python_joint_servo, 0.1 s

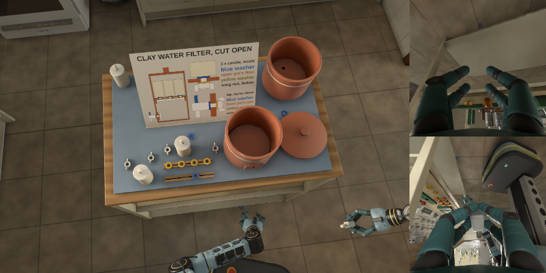R joints 46 63 -48 84 -65 94 -3, 433 -280 682, -25 65 -72, -94 -33 3, 0, tips 19 -5 130, 19 8 131, -19 18 131, -19 -18 131. L joints 9 27 -59 106 -5 -72 -26, 403 86 459, 50 0 -86, 1 100 0, 27, tips 18 22 131, 19 -22 131, -19 -22 131, -19 22 131. Torso joints 454. Base. Camera 262 277 1941, 31 6 -95, 19 -98 0
right.servo_j([0.798, 1.100, -0.837, 1.470, -1.130, 1.641, -0.059])
right.gripper.move(0.000)
right.move_thumb(0.019, -0.005, 0.130)
right.move_index(0.019, 0.008, 0.131)
right.move_middle(-0.019, 0.018, 0.131)
right.move_ring(-0.019, -0.018, 0.131)
left.servo_j([0.165, 0.479, -1.028, 1.844, -0.085, -1.255, -0.461])
left.gripper.move(0.027)
left.move_thumb(0.018, 0.022, 0.131)
left.move_index(0.019, -0.022, 0.131)
left.move_middle(-0.019, -0.022, 0.131)
left.move_ring(-0.019, 0.022, 0.131)
torso.move(0.454)
base.move(0.000, 0.000, 0.000)

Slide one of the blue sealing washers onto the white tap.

right.servo_j([0.791, 1.099, -0.838, 1.468, -1.133, 1.636, -0.065])
right.move_thumb(0.019, -0.004, 0.129)
right.move_index(0.019, 0.005, 0.129)
right.move_middle(-0.019, 0.012, 0.130)
right.move_ring(-0.019, -0.013, 0.130)
left.servo_j([0.163, 0.478, -1.028, 1.833, -0.087, -1.244, -0.460])
left.move_thumb(0.018, 0.022, 0.132)
left.move_index(0.019, -0.022, 0.132)
torso.move(0.428)
